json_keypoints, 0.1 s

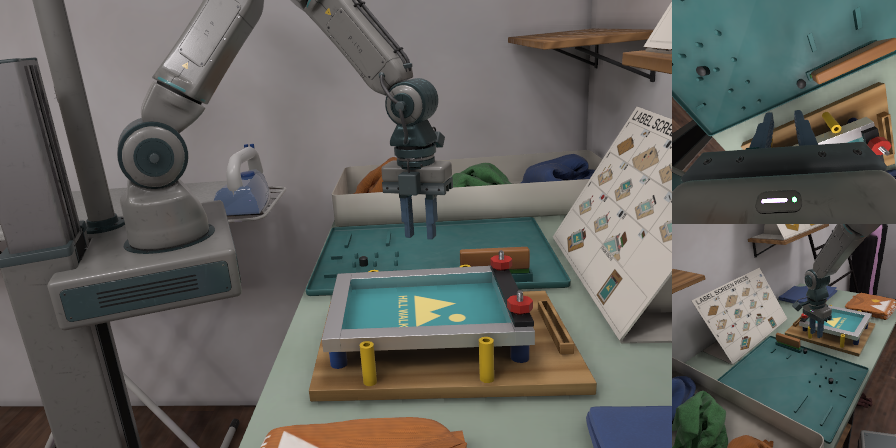R 490 -161 915, 0 0 -100, 74 -67 1, 30. Base. Camera 148 -1045 1256, 20 93 -32, 96 -25 -10
{"arm": {"points": [489.7, -160.9, 1035.2, 472.0, -144.5, 915.0, 508.7, -178.1, 915.3]}, "base": [0.0, 0.0, 0.000]}

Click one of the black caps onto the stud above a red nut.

{"arm": {"points": [477.1, -129.7, 1025.8, 453.3, -121.2, 905.9, 499.7, -139.0, 905.7]}}
